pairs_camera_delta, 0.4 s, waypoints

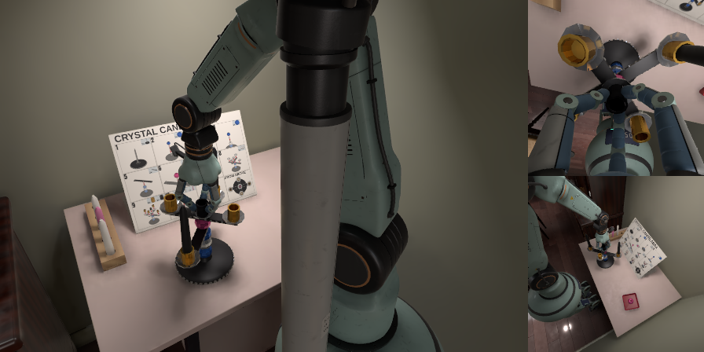R -152 70 825, -7 80 59, 94 -14 30, 23, tips 0 -19 145, 20 6 145, -14 14 145. Base. Camera 769, 7 -80 -59

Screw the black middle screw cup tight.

position x=+1 y=-2 z=+0 rotation rx=+0.0 ry=+0.6 rz=+0.4 grip=-13 thumb thumb_x=+0 thumb_y=+3 thumb_z=-1 index index_x=-5 index_y=-1 index_z=-2 middle middle_x=+3 middle_y=-4 middle_z=-2
